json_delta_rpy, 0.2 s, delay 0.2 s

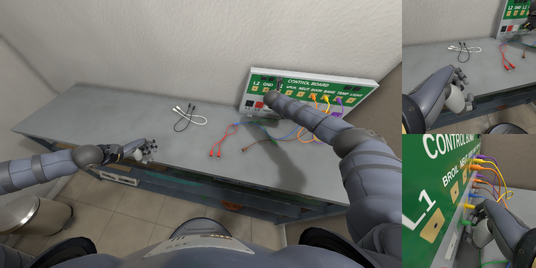R 681 -466 78, 54 -18 -82, -32 -95 0, 2, tips 17 34 107, 18 56 109, 7 45 62, -10 43 55, -22 42 50. L 411 182 90, -10 -57 -82, -98 18 0, 13, tips 17 -27 107, 17 -67 107, 7 -44 74, -10 -40 66, -22 -39 60. Base. Head -2 52. Camera 124 -2 596, 62 -2 -78, -3 -100 0

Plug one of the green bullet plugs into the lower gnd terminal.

{"right": {"position": {"x": 3.2, "y": -0.4, "z": 0.0}, "rotation": {"roll": -0.2, "pitch": -0.4, "yaw": -0.5}, "grip": 0.00}}
